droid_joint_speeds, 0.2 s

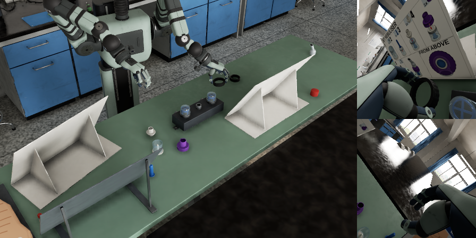R joints 161 25 30 112 18 -1 -26, 555 -115 309, 31 12 -94, 88 35 33, 29, tips 12 18 104, 20 60 105, 5 60 105, -8 34 56. L joints 151 -10 4 122 36 -8 60, 475 306 154, 8 12 -99, -46 -87 -14, 51, tips 12 -7 104, 20 -71 106, 5 -70 105, -9 -37 47. Torso joints 669. Base. Camera 1681 -562 1097, -69 37 -62, 47 88 0

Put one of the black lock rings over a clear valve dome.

[0.00, 0.00, 0.00, 0.00, 0.00, 0.00, 0.00, 0.64, 0.000, 0.000, 0.000, 0.000, 0.000, 0.000, 0.000, 0.000, 0.000, 0.000, 0.000, 0.000, -0.02, 0.07, 0.25, -0.35, -0.09, -0.69, 0.13, 0.55, 0.000, 0.000, 0.000, 0.000, 0.000, 0.000, 0.000, 0.000, 0.000, 0.000, 0.000, 0.000, 0.000, 0.000, 0.000, 0.00]
